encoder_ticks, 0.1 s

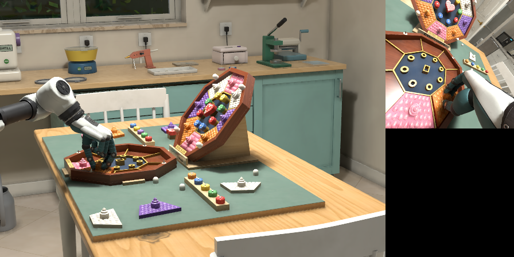R joints -21 12 111 -23 -75 68, 296 -369 836, 0 0 -100, 51 -86 0, 13, tips 15 30 125, 24 58 126, 6 59 125, -10 43 56, -22 42 50. Torso joints 446. Base. Camera -989 -1455 1331, 83 51 -24, 52 -85 -2
1814,2187,3316,1791,1193,2825,13,15,30,125,24,58,126,6,59,125,-10,43,56,-22,42,50,446,0,0,2048

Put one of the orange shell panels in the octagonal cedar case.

1815,2184,3302,1787,1206,2830,0,16,44,121,22,50,124,6,54,123,-11,42,56,-21,42,50,446,0,0,2048
